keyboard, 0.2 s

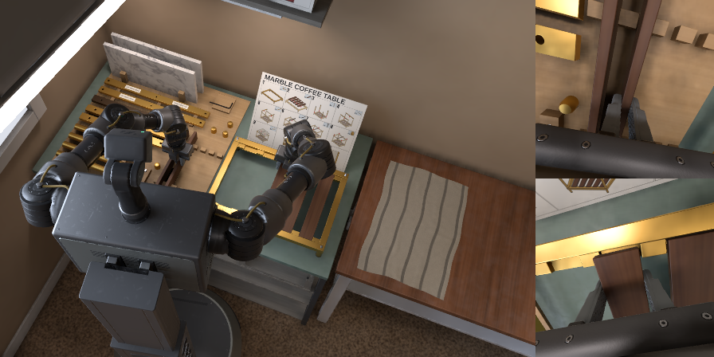R 166 1777 1043, -11 99 7, 94 13 -33, 49. L -245 1800 1076, 0 100 0, 94 0 -35, 12. Base. Camera 1849, 5 87 49, 100 -5 0

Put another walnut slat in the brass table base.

R> f4 k1 x10 L> x12
